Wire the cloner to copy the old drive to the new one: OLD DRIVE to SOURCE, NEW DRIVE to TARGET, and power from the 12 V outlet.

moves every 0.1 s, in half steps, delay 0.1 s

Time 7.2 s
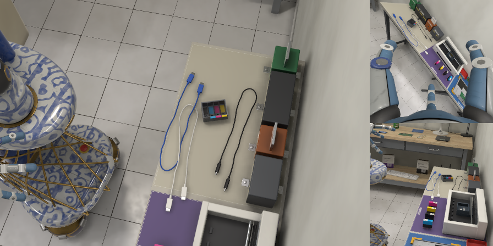C564 R401732336585548521528493404142t500418647i571541647m429541647e353680400

hold
B503499500
B509496500
B518492500
B528488500
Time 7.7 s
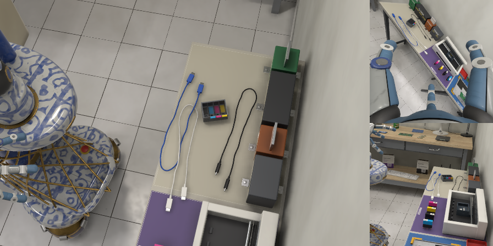C564 R402732334585548521528493404142t500418647i571541647m429541647e354680399

B535485500
B541482500
B545480501
B547479501
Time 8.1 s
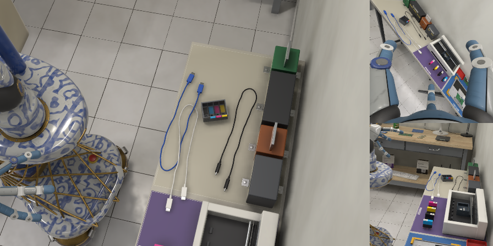C564 R413732322585548521528493404142t500418647i571541647m429541647e364680388

B547479500
B544481500
B539483500
B533486500
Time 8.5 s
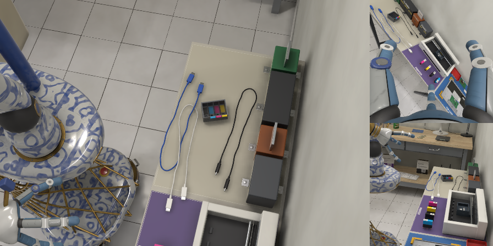C564 R428732306585548522528493404142t500418647i571541647m429541647e379680372

B526489500
B516493500
hold
hold
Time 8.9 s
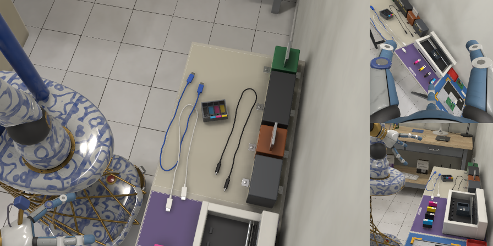C564 R435732299585548522528493404142t500418647i571541647m429541647e387680363

hold
hold
hold
hold
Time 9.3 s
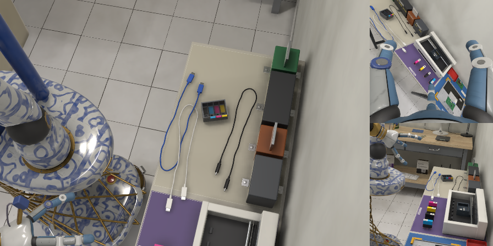C564 R434732299585548521528493404142t500418647i571541647m429541647e387680363

R504502502500498502500t500503500i498499500m502499500
R507508507497494506500t500508500i493496500m507496500
R512516514494486513500t500512500i490494500m510494500
R520522519492480519500t500511500i491495500m509495500
R525528523489476523500t500508500i491495500m509495500
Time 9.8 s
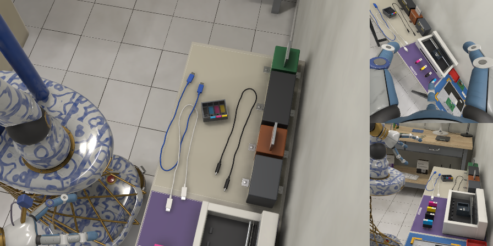C564 R436734301582552524533492406132t500426647i564537647m436537647e387680363

R527530525489472523500t500506500i491495500m509495500
R527530527489472523500t500505500i491495500m509495500
R527530525487470525500t500505500i491495500m509495500
R529530528485470524500t500506500i491495500m509495500
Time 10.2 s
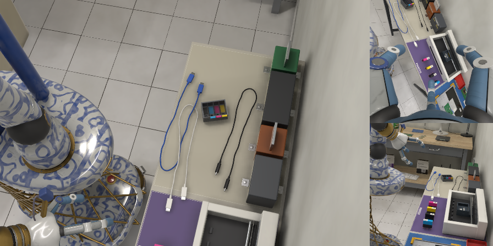C564 R441741306567567534551492414110t500436647i553531647m447531647e389680363

R529530528487470523500t500507500i491495500m509495500
R527530525487470521500t500508500i490494500m510494500
R525530525485468520500t500508500i490494500m510494500
R525530525486468518500t500508500i490494500m510494500
